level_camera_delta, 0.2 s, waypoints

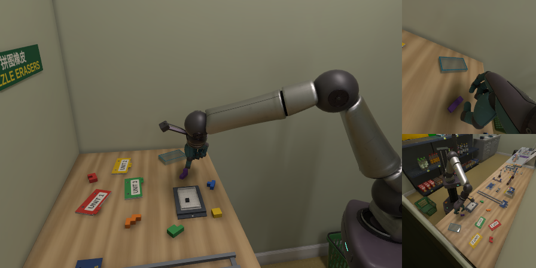R -25 467 781, -12 99 2, 11 -1 99, 12, tips 17 28 106, 18 66 108, 6 43 74, -10 40 66, -22 39 59. Base. Camera 512, 2 41 91, 100 -4 0

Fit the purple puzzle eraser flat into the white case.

R497504500498517481501t500500500i500500500m500500500r500500500l500499500 B500500500
